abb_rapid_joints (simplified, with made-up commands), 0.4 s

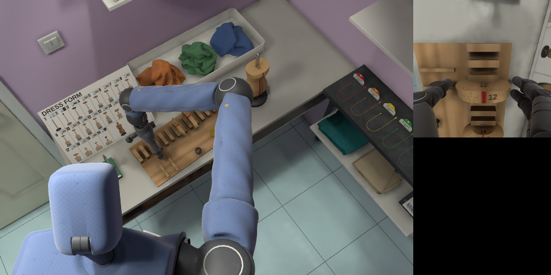R joints 79 -1 -114 82 -68 -11 132, 674 181 57, 4 -4 -100, 74 68 0, 126, tips 0 -75 177, 15 73 178, -15 73 178. Torso joints 912. Base. Camera -58 -271 1668, 44 12 -89, 16 -99 -5
MoveAbsJ [79.1,-1.2,-113.6,82.3,-67.7,-10.6,131.8], v10, fine, tool0;
g_MoveTo 125.8;
Set_thumb [0.0,-74.9,176.7];
Set_index [15.2,73.4,178.1];
Set_middle [-15.2,73.3,178.0];
Set_torso [911.6];
Set_base [0.0,0.0,0.0];

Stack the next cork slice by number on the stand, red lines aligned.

MoveAbsJ [79.1,-1.3,-113.5,82.0,-67.7,-10.5,131.6], v10, fine, tool0;
g_MoveTo 102.8;
Set_thumb [0.0,-63.6,176.7];
Set_index [15.2,60.5,178.1];
Set_middle [-15.2,60.3,178.0];
Set_base [-0.1,0.0,0.0];
